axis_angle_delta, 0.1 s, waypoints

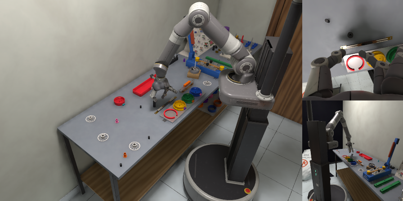R 538 -36 911, 4 -11 -99, -69 -72 6, 39, tips 0 -33 176, 30 125 157, 0 29 178, -30 124 157. Base. Camera 355 1282 1949, 14 -77 -62, -98 -18 0

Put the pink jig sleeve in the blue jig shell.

position: 13.8 9.4 0.0; rotation: -0.04 -0.01 1.00 30.2; gripper: 3.6; thumb: 0.0 0.2 0.0; index: 0.0 0.0 -0.1; middle: 0.0 -0.1 0.0; ring: 0.0 0.1 0.0
base: 0.0 0.0 0.0
